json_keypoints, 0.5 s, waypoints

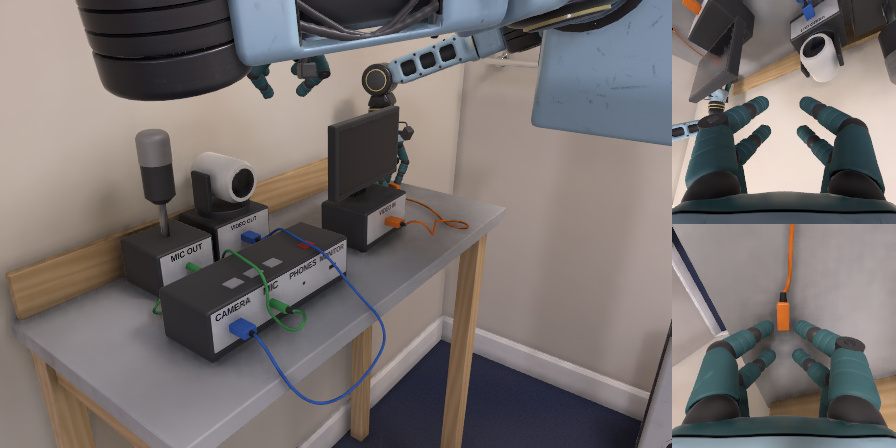R 546 -304 20, -12 4 -99, 29 96 0, 20, tips 19 -18 131, 19 18 131, -19 17 131, -19 -18 131. L 462 107 301, 56 -40 -73, 58 81 0, 31, tips 19 24 131, 19 -24 131, -19 -23 131, -19 23 131. Base. Camera -66 675 417, 56 -73 -40, -79 -61 0
{"right": {"points": [560.2, -308.3, 139.4, 539.8, -323.0, 20.4, 551.4, -284.8, 20.4], "thumb": [18.8, -17.8, 130.9], "index": [18.6, 18.3, 130.6], "middle": [-18.6, 17.4, 131.0], "ring": [-18.6, -17.6, 130.9]}, "left": {"points": [395.6, 154.7, 387.9, 477.3, 127.5, 300.5, 447.6, 86.0, 300.6], "thumb": [18.6, 23.7, 130.9], "index": [18.6, -23.5, 131.0], "middle": [-18.6, -23.1, 131.3], "ring": [-18.6, 23.3, 131.0]}, "base": [0.0, 0.0, 0.000]}

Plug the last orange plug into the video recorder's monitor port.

{"right": {"points": [559.9, -308.2, 135.4, 540.9, -318.9, 16.4, 550.0, -289.2, 16.3], "thumb": [18.8, -12.8, 130.9], "index": [18.6, 14.3, 130.6], "middle": [-18.6, 13.2, 130.9], "ring": [-18.6, -12.7, 130.9]}, "left": {"points": [395.9, 154.8, 387.7, 477.6, 127.6, 300.3, 447.9, 86.0, 300.4], "thumb": [18.4, 23.2, 130.8], "index": [18.6, -23.2, 130.5], "middle": [-18.6, -23.3, 131.4], "ring": [-18.6, 23.3, 130.9]}, "base": [0.0, -0.1, 0.000]}
